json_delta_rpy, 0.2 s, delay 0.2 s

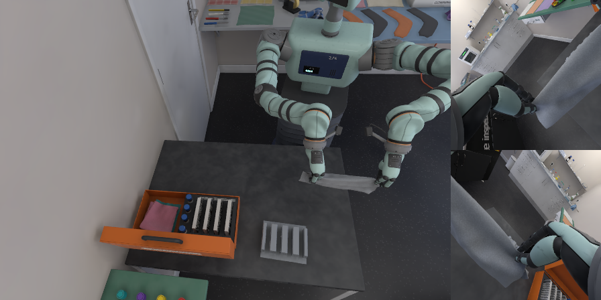R 644 46 258, 0 0 -100, 96 27 0, 0, tips 13 31 105, 17 43 105, 3 41 106. L 604 239 259, 0 0 -100, -99 -12 0, 0, tips 12 -31 105, 19 -41 105, 5 -41 105. Base. Camera 1118 -35 1010, -54 -25 -80, -32 94 -8

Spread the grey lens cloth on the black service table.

{"right": {"position": {"x": -5.7, "y": -2.1, "z": -8.9}}, "left": {"position": {"x": -5.5, "y": -2.5, "z": -9.0}}}
